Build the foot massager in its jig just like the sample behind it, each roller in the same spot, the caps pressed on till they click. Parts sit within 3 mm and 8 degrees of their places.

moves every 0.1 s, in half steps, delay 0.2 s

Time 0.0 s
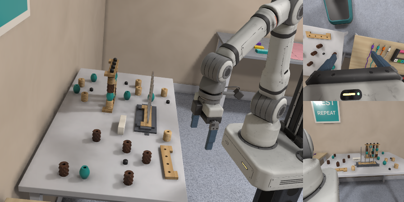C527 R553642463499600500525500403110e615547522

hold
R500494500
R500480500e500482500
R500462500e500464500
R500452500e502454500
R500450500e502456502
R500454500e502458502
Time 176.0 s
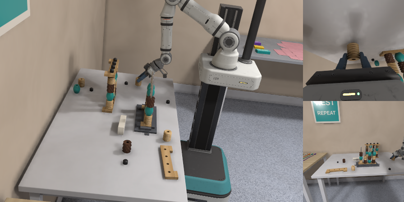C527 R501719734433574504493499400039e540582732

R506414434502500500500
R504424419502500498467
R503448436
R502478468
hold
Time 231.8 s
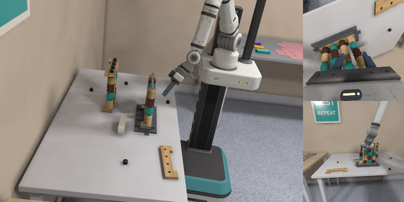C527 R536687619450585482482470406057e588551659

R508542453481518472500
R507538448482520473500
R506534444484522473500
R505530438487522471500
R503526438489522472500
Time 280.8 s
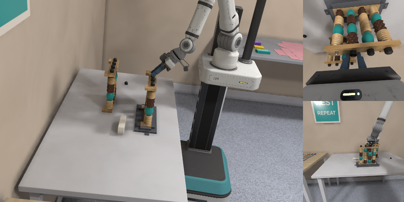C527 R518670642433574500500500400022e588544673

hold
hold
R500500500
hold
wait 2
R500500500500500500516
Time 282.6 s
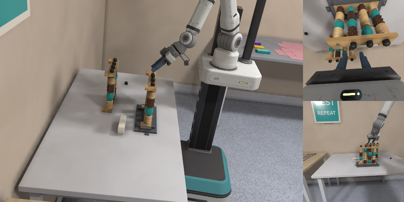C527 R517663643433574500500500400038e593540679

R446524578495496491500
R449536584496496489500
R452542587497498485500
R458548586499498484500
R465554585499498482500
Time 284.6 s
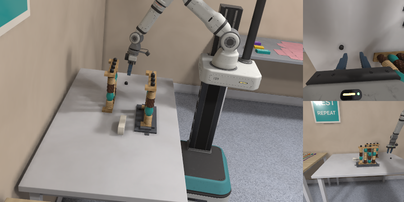C527 R485710729491599496505496400038e543575723

R492522533505500493500
R495512517503500496500
hold
hold
hold
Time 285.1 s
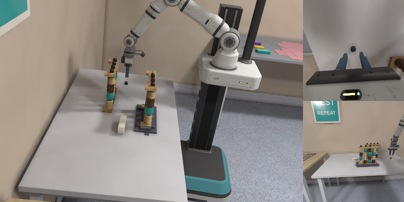C527 R483718741500600500504500400038e538585728

hold
hold
R500500498
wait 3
R500516500
R500534500
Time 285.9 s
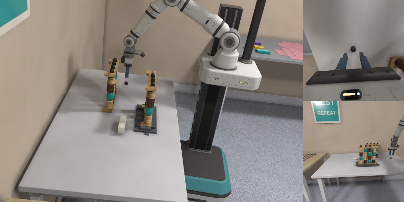C527 R483718740499600500505500400038e538585728

R500550502
R500556502502500500500
R500548502
R500534500
R500516500
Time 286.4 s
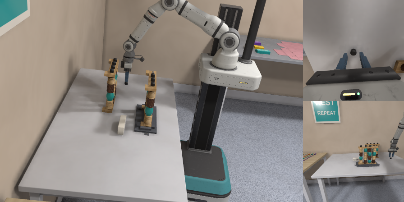C527 R483727741500600500505500400038e534592729

hold
hold
hold
R500500500500500500462
hold
hold
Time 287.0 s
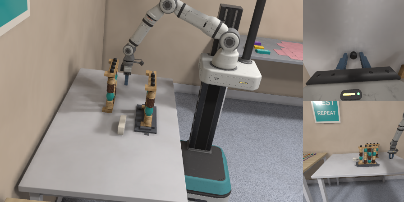C527 R483732741499600501505501400038e533595729

hold
hold
hold
R500490500
R500472500
R500446498
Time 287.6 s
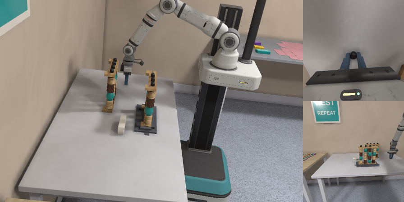C527 R483732741499600501505501400021e533596729

R503422492
R508410477
R518410456500500498500
R525416437500502498500
R527422426
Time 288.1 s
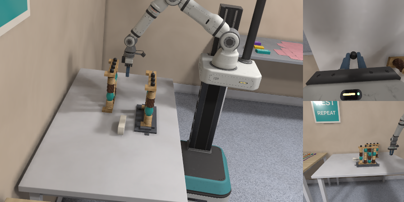C527 R484714737499600501504501400021e538583727

R530428420
R531430418498502498500
R533432418
R533434418
R535434417
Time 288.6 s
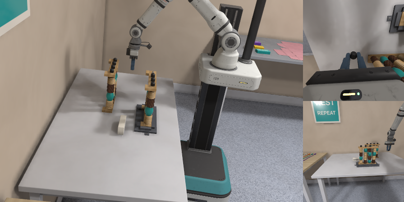C527 R491694717500600501503501400021e549565715

R535436415
R533436414500502500500
R533438416
R535438415
R537440415498502500500
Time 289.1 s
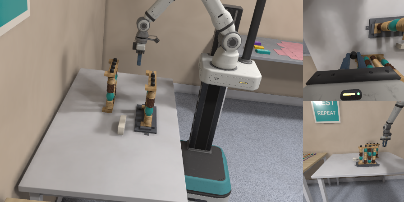C527 R500677695500600501502501400021e562552703

R538444413
R538450409
R539458407
R538468409498502500500
R532488422
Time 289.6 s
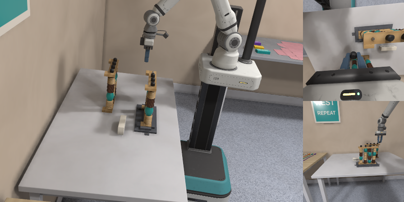C527 R510663672499600501501501400021e576544694

R522514443
R512532468
R504534487500500500500
R502524498
R500510500
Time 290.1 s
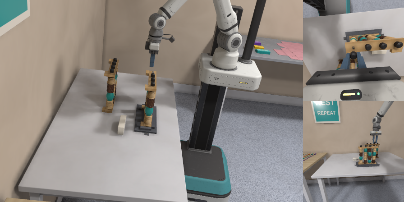C527 R516664656500600500500500400021e580543687

hold
R500500500
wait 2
R508502501
R516508503
R514514502
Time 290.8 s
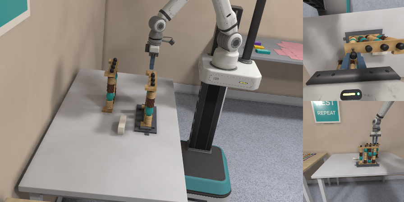C527 R517667656499600500500500400021e578544686

R506520501
R502522500
R502520500
R500510500
R500504500
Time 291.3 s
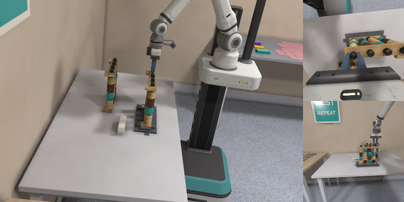C527 R519671656500600500500500400021e577545685

R500500500
hold
R500500500500500500517
hold
hold
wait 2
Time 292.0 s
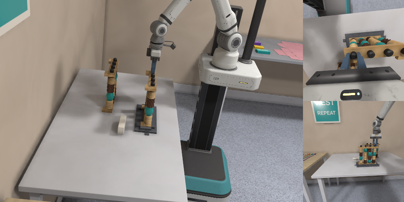C527 R519672656499600500500500400024e577546685

hold
R500498500
R500486500
R500474500
R500470500
R500476500
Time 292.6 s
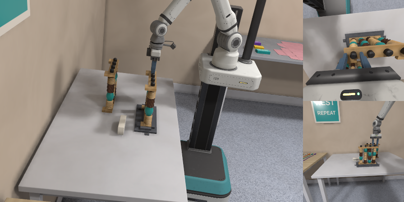C527 R519671656500600500500500400038e577545685

R500486500
hold
hold
hold
R498500500500500500462
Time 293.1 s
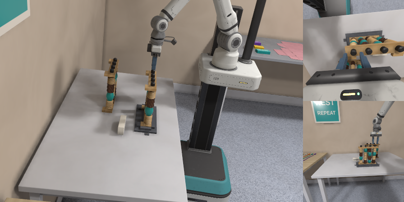C527 R519666657499600500500500400038e580543687

hold
R500500500
hold
hold
hold
hold
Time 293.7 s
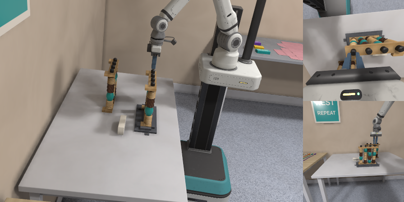C527 R519666656499600500500500400010e580543686

hold
R500502500
R500506500
R500512498
R500520498
R500526500
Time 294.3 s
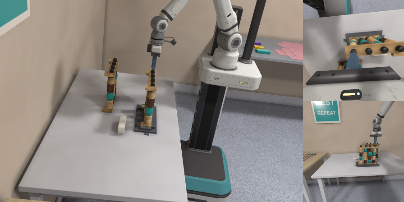C527 R519667656499600500500500400000e580544686

R500528500
R500532502
hold
R500520502
R500498502
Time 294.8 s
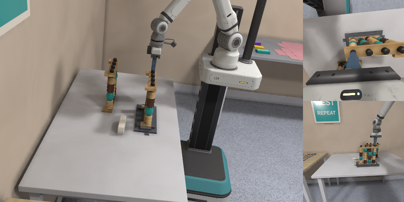C527 R519669656499600499500499400000e578545685

R500484498
R499476492
R502482468
R499492435
R501504427
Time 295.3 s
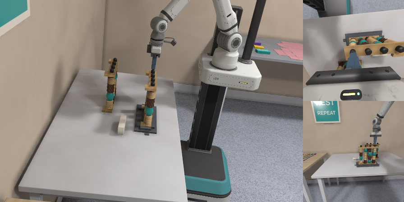C527 R519667656500600500500500400000e580544686

R500510451
R499516482
R499522496
R500526498
R502528500
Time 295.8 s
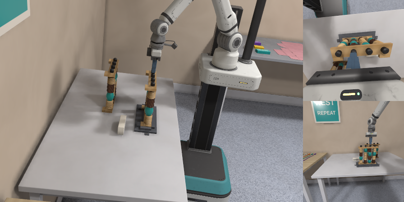C527 R519667643499600500500500400000e578547679

R500532500
hold
R500520500
R500498500
R501484496
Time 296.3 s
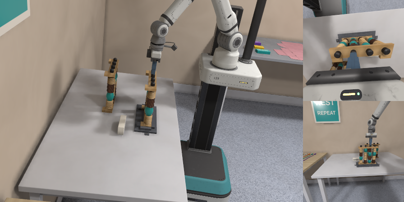C527 R519669643499600500500500400000e577547679

R500476490
R501482470
R499494435
R499504427
R500510451
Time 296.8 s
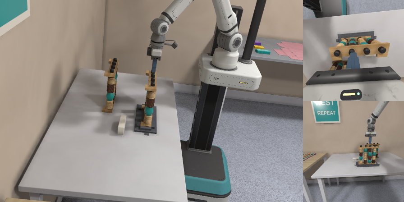C527 R519665640499600500500500400000e579547679

R501516482
R499520496
R500526498
R500528500
R500532500
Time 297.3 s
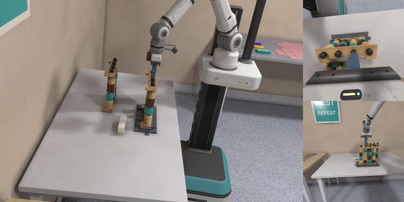C527 R519668629499600500500500400000e576550672

hold
R500520500
R500498500
R501484496
R502478490
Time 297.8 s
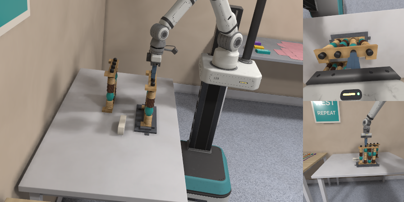C527 R519669629499600499500499400000e576551672

R501482470
R499492435
R499504427
R500510451
R501516482
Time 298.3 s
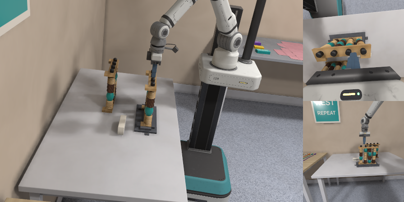C527 R519665622499600500500500400000e577551670

R501522496
R500526500
R500528500
R498532500
hold
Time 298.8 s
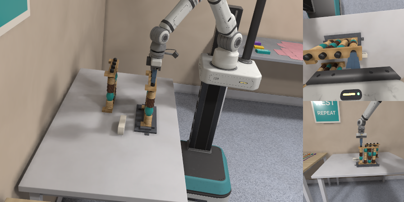C527 R519669616499600500500500400000e575555665

R498520500
R498498500
R498484500
R498478500
R502484502
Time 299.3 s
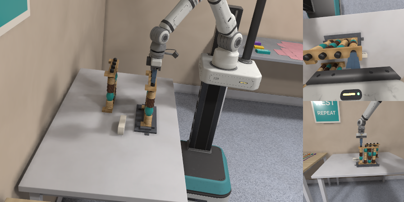C527 R519669616500600500500500400000e575555665

hold
hold
R510488502500500500540
R525474506500500500540
R544458516500500500540
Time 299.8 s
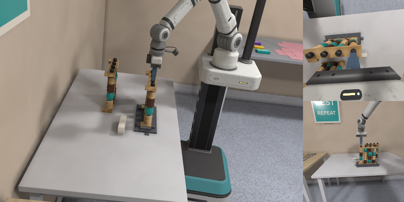C527 R519666616499600500500500400000e577554666

R561450525500500500540
R570444531500500500540
R572446531500500500540
R564454528502500500540
R553462524502500498540
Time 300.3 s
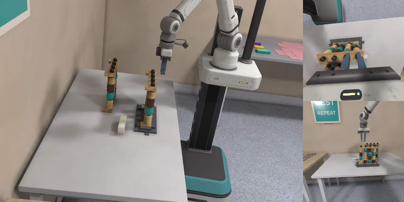C527 R531655620499600500500500400025e588544673

R538472517500500498537
R525482510
R511492506
R504498503
hold
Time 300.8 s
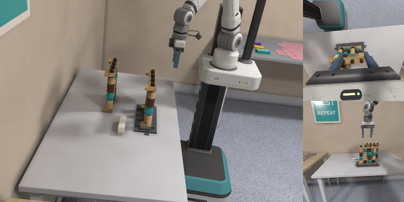C527 R544646626499600500500500400070e599537682

hold
hold
hold
hold
hold
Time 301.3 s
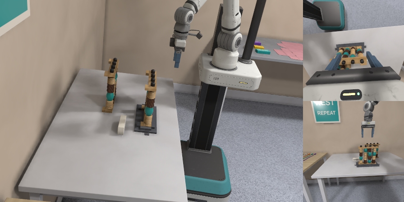C527 R544646626499600500500500400080e599537682

hold
hold
hold
hold
hold
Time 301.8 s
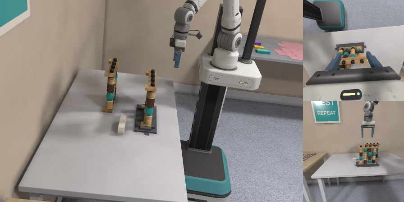C527 R544646626499600500500500400080e599537682

done
